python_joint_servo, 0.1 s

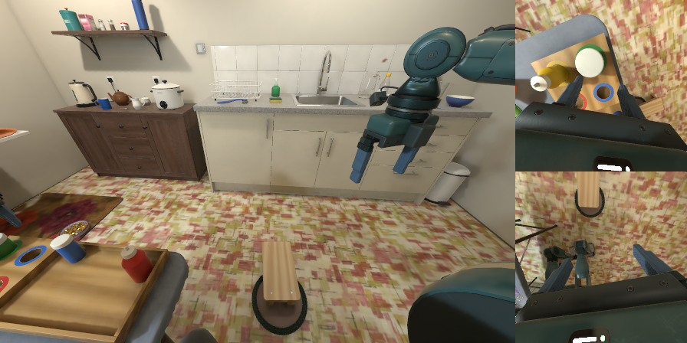R joints 0 118 18 115 122 -93 30, 336 -366 269, 0 0 -100, 0 -100 0, 110. L joints 96 57 -97 57 -92 83 -145, 561 522 120, 13 10 -99, 57 -82 0, 63. Torso joints 265. Base. Camera 114 -26 473, 80 -24 -55, -29 -96 0
right.servo_j([-0.002, 2.052, 0.316, 2.000, 2.137, -1.627, 0.524])
right.gripper.move(0.110)
left.servo_j([1.683, 0.998, -1.685, 0.991, -1.607, 1.451, -2.534])
left.gripper.move(0.063)
torso.move(0.265)
base.move(0.000, 0.000, 0.000)

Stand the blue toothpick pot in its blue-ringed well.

left.servo_j([1.692, 1.018, -1.677, 1.169, -1.593, 1.517, -2.355])
